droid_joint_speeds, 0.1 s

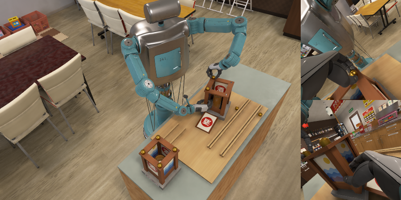R joints 74 9 -120 61 29 34 121, 433 120 932, -56 75 -34, 80 60 -1, 18, tips 16 30 124, 21 62 125, 4 64 126. L joints 106 48 -111 102 131 -86 -108, 358 223 1054, 0 1 -100, 89 45 0, 18, tips 16 -31 123, 23 -63 125, 6 -65 125. Torso joints 380. Base. Camera 1279 -565 2101, -65 22 -73, 42 90 -10

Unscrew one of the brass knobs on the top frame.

[-0.06, -0.04, -0.01, -0.11, -0.01, 0.05, 0.00, 0.97, 0.000, 0.000, 0.000, 0.000, 0.000, 0.000, 0.000, 0.000, 0.000, 0.04, 0.74, -0.09, 0.53, -0.15, 1.13, 1.52, 0.97, 0.000, 0.000, 0.000, 0.000, 0.000, 0.000, 0.000, 0.000, 0.000, 0.020, 0.000, 0.000, 0.00]
